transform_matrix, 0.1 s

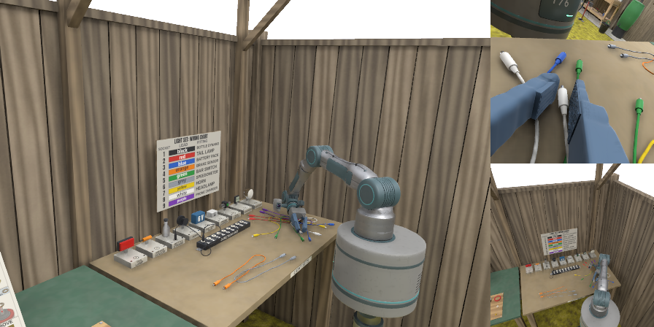R 418 -190 862, -56 74 -37, 76 64 13, 18. Base. Camera -196 1503 1619, 48 -85 -23, -87 -50 5
matrix: -0.331 0.756 -0.565 0.418 0.205 0.642 0.739 -0.190 0.921 0.129 -0.367 0.862; gripper: 0.018
base: 0.000 0.000 0.000

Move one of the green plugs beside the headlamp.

matrix: -0.330 0.756 -0.565 0.419 0.205 0.642 0.739 -0.190 0.921 0.128 -0.367 0.870; gripper: 0.025
